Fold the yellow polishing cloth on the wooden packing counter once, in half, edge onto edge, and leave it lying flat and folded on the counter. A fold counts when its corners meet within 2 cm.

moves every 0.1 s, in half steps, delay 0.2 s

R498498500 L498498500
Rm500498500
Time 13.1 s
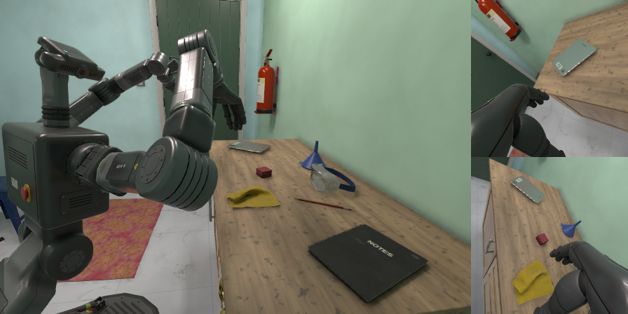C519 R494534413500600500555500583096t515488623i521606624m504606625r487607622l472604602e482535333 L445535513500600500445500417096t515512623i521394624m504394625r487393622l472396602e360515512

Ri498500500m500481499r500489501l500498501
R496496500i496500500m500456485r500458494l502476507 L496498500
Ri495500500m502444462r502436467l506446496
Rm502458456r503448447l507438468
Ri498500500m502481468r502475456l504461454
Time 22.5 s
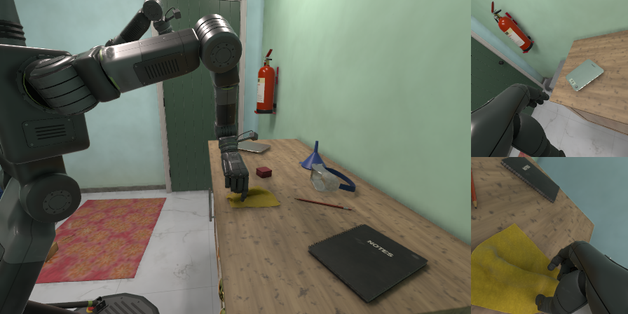C519 R508590419500600500534500406028t515517624i515577625m506543574r490540566l479539560e492481395 L445487513500600500445500417096t515512623i521394624m504394625r487393622l472396602e368484504

hold
R496508498
Rt500499501
hold
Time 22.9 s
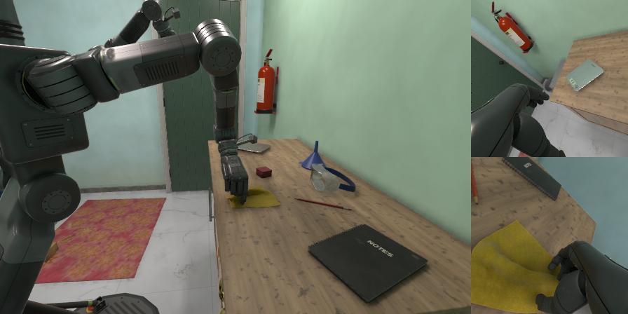C519 R508592419501600500535500406027t515518624i515577625m506543574r490540566l479539560e492483396 L445487513500600500445500417096t515512623i521394624m504394625r487393622l472396602e368484504

Rt501498501i501499501
Rt501491501i501506501
Rt501483500i501513500
Rt501475499i501522499
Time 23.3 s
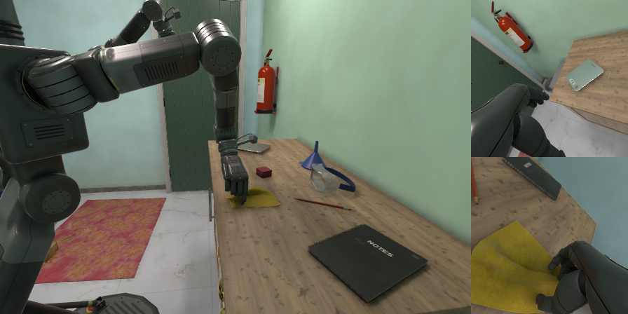C519 R508592419500600500535500406027t515518624i515577625m506543574r490540566l479539560e493483396 L445487513500600500445500417096t515512623i521394624m504394625r487393622l472396602e368484504

Rt501470496i501528497
Rt502472494i502525495
hold
Rt501492497i501505498
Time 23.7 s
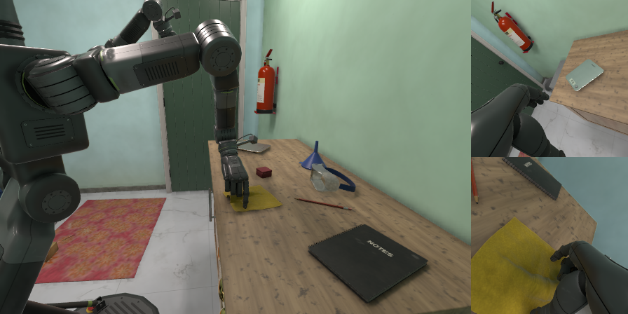C519 R508592419500600500535500406067t515491623i516603624m506543574r490540566l479539560e493483396 L445487513500600500445500417096t515512623i521394624m504394625r487393622l472396602e368484504

Rt500500499i500499500
Rt500506502i500494502
Rt500509503i499492503
Rt501510504i499489504
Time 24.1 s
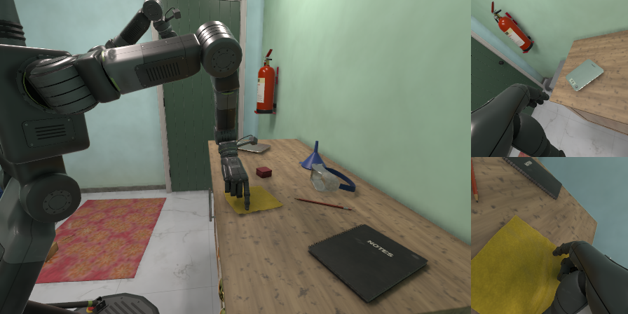C519 R508593419500600500534500406082t517480619i517611621m506543574r490540566l479539560e493484397 L445487513500600500445500417096t515512623i521394624m504394625r487393622l472396602e368484504

Rt501511504i499487504
Rt502510503i499487503
Rt502510502i499487503
Rt502508502i500488503
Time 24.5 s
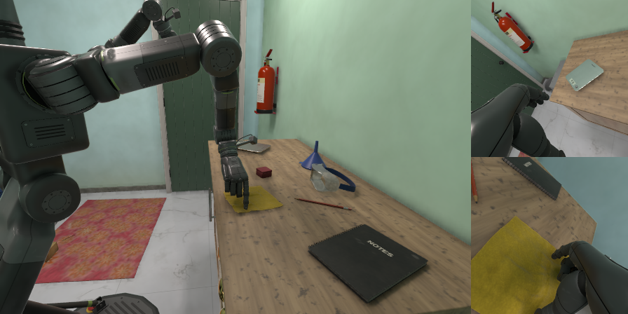C519 R508592419500600500535500406070t517488622i516603624m506543574r490540566l479539560e493483396 L445487513500600500445500417096t515512623i521394624m504394625r487393622l472396602e368484504

Ri500489502
Ri501489502
Rt501502500
Rt500502500
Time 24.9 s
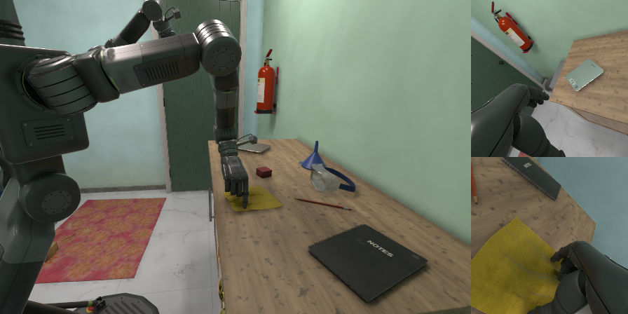C519 R508592419501600499535499406061t519493624i514596626m506543574r490540566l479539560e492483396 L445487513500600500445500417096t515512623i521394624m504394625r487393622l472396602e368484504

hold
hold
Rt499502500
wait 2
Rt499502500
Rt499502500i502493502
Rt498501500
Rt498501500
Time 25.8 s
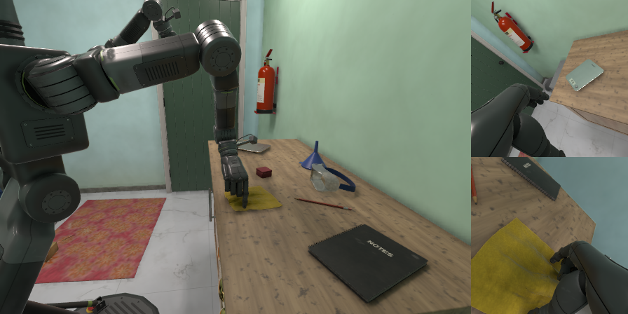C519 R508592419501600499534499406060t518494624i515595626m506543574r490540566l479539560e492483397 L445487513500600500445500417096t515512623i521394624m504394625r487393622l472396602e368484504

hold
Ri502495501
hold
Ri502497500
Ri502498500
hold
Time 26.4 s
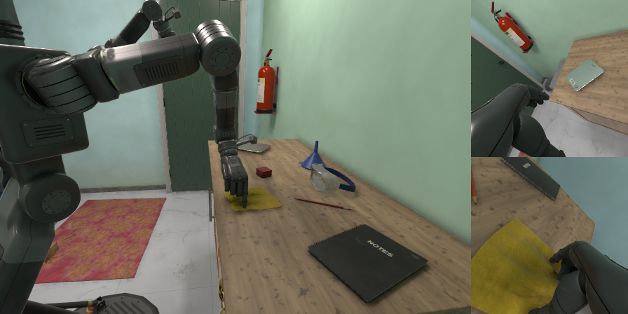C519 R508592419501600499534499406059t517495623i515595627m506543574r490540566l479539560e492483397 L445487513500600500445500417096t515512623i521394624m504394625r487393622l472396602e368484504

hold
Ri501497501
hold
Ri501496501
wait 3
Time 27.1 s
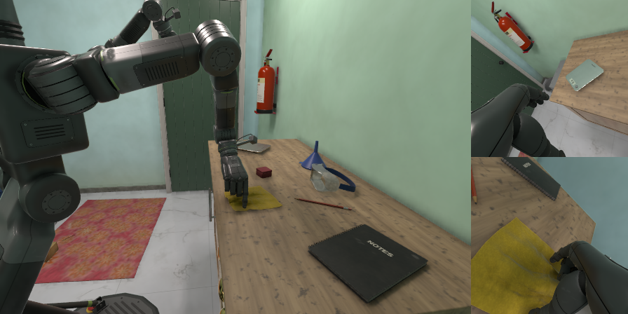C519 R508592419501600499534499406059t517495623i515595626m506543574r490540566l479539560e492483397 L445487513500600500445500417096t515512623i521394624m504394625r487393622l472396602e368484504

hold
hold
hold
Ri501496501
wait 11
Ri502497500
hold
hold
hold
Ri501496501
Ri501495502
Ri501493502
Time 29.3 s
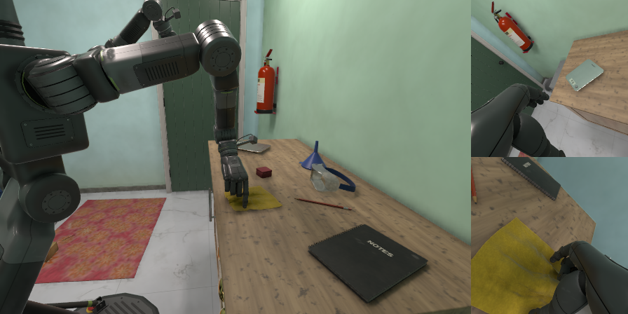C519 R508592419501600499534499406059t517495623i516596626m506543574r490540566l479539560e492483396 L445487513500600500445500417096t515512623i521394624m504394625r487393622l472396602e368484504

hold
Ri501493501
Ri501494501
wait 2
Rt500501500
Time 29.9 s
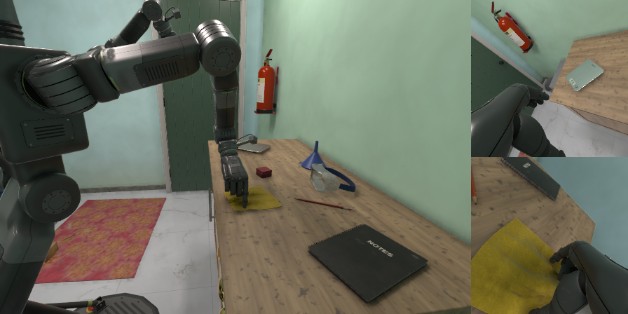C519 R508592419501600499534499406059t517495623i515595626m506543574r490540566l479539560e492483397 L445487513500600500445500417096t515512623i521394624m504394625r487393622l472396602e368484504

hold
hold
Ri501495501
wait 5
Ri501495501
hold
hold
hold
hold
Ri501496501
hold
Rt501501501
hold
Rt501500500
Ri500497501
hold
Ri501498500
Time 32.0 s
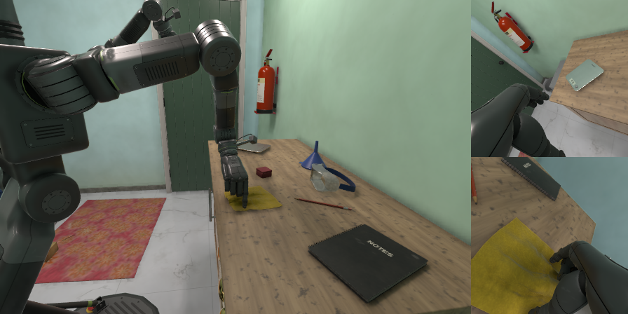C519 R508592419501600499534499406059t518495624i515595627m506543574r490540566l479539560e492483397 L445487513500600500445500417096t515512623i521394624m504394625r487393622l472396602e368484504

Ri501499500
Ri501501499
Rt499500500i501503499
Ri501505498
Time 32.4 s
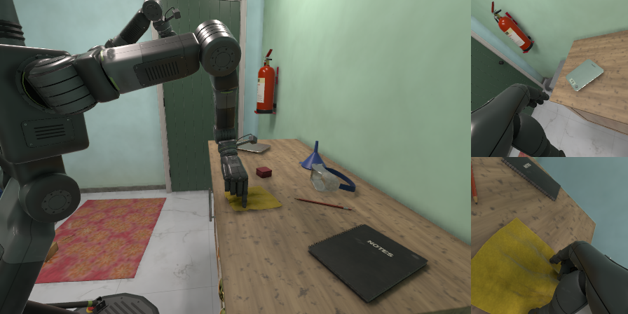C519 R508592419501600499534499406058t518495623i515594627m506543574r490540566l479539560e492483397 L445487513500600500445500417096t515512623i521394624m504394625r487393622l472396602e368484504

Ri501506498
Ri501508498
Ri501509497
Ri500509497
hold
Ri500507498
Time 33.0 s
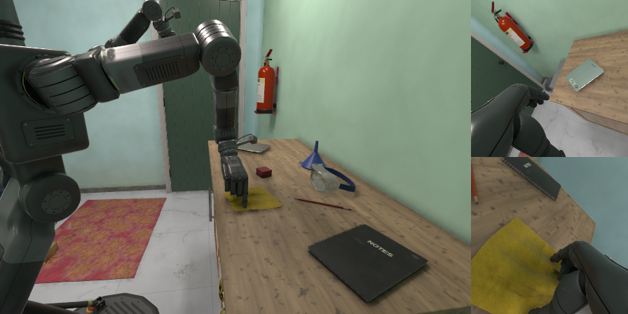C519 R508592419501600499534499406060t517495623i516598626m506543574r490540566l479539560e492483397 L445487513500600500445500417096t515512623i521394624m504394625r487393622l472396602e368484504

hold
hold
Rt501500500
hold
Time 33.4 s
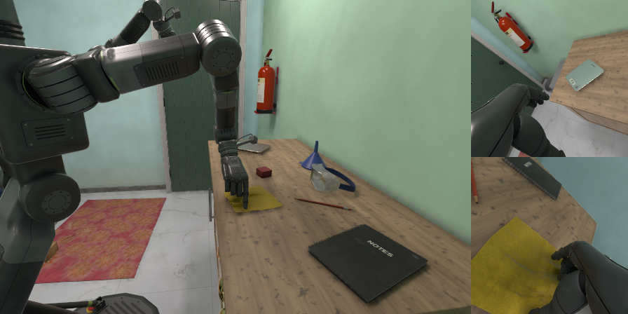C519 R508592419500600500534500406063t517495623i515604624m506543574r490540566l479539560e493483396 L445487513500600500445500417096t515512623i521394624m504394625r487393622l472396602e368484504

Ri500499500
R498490498
R498472498i499498501
R498458500t499500501i499500500
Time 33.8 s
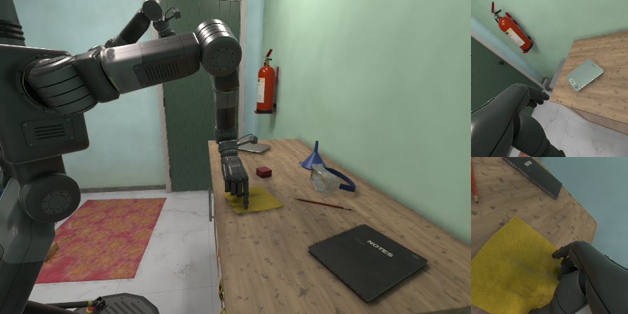C519 R508592419500600501534501406064t517495623i516606624m506543574r490540566l479539560e493483396 L445487513500600500445500417096t515512623i521394624m504394625r487393622l472396602e368484504

R496454500t498498501i500501500
R496466500t497497500i500499500 L494496498500500500500
Rt498497500
hold
